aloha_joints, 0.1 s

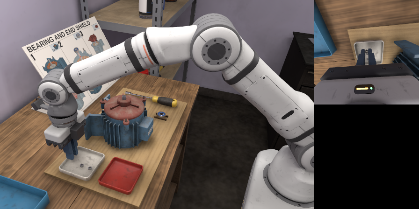R joints -25 45 72 0 64 17, 655 272 61, -1 -1 -100, 13 -99 0, 9. Torso joints 395. Camera 227 622 602, 35 -74 -57, -89 -46 5
[-0.429, 0.790, 1.255, 0.000, 1.110, 0.294, 0.08, 0.395]

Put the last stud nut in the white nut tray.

[-0.429, 0.796, 1.257, 0.000, 1.102, 0.294, 0.00, 0.395]
